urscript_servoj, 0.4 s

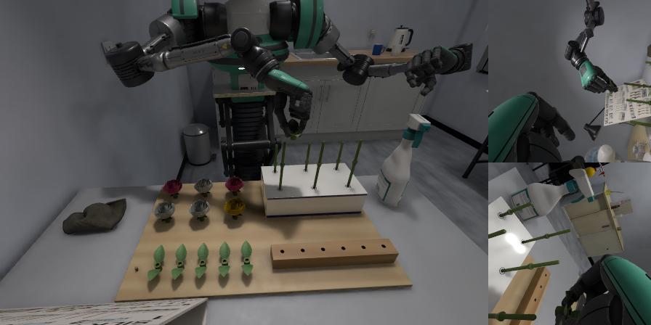R joints 73 30 -74 107 56 -56 -15, 497 56 1046, 49 -3 -87, 13 99 4, 2, tips 15 34 124, 16 57 125, 7 45 63, -10 42 56, -22 42 51. L joints -5 50 31 93 134 -84 -118, 426 387 1111, 73 -51 -45, 24 81 -53, 10, tips 15 -29 124, 15 -65 125, 6 -43 74, -10 -40 66, -22 -39 59. Torso joints 331. Base. Camera 961 -97 1272, -84 6 -54, 9 100 -3
servoj([1.2694, 0.5298, -1.2889, 1.8609, 0.9716, -0.9829, -0.2610]) # right
rq_move(250) # right
set_thumb([0.015, 0.034, 0.124]) # right
set_index([0.016, 0.057, 0.125]) # right
set_middle([0.007, 0.045, 0.063]) # right
set_ring([-0.010, 0.042, 0.056]) # right
set_little([-0.022, 0.042, 0.051]) # right
servoj([-0.0933, 0.8673, 0.5490, 1.6171, 2.3414, -1.4590, -2.0606]) # left
rq_move(228) # left
set_thumb([0.015, -0.029, 0.124]) # left
set_index([0.015, -0.065, 0.125]) # left
set_middle([0.006, -0.043, 0.074]) # left
set_ring([-0.010, -0.040, 0.066]) # left
set_little([-0.022, -0.039, 0.059]) # left
set_torso([0.331])
set_base([0.000, 0.000, 0.0000])

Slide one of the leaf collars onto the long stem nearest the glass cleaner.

servoj([1.3114, 0.2256, -1.3480, 1.6504, 0.8611, -1.0074, -0.1467]) # right
rq_move(254) # right
set_thumb([0.016, 0.043, 0.121]) # right
set_index([0.018, 0.048, 0.122]) # right
set_little([-0.021, 0.041, 0.051]) # right
servoj([-0.0922, 0.8683, 0.5498, 1.6173, 2.3427, -1.4593, -2.0593]) # left
rq_move(229) # left
set_little([-0.021, -0.040, 0.058]) # left
set_torso([0.330])
set_base([0.000, 0.000, -0.0001])
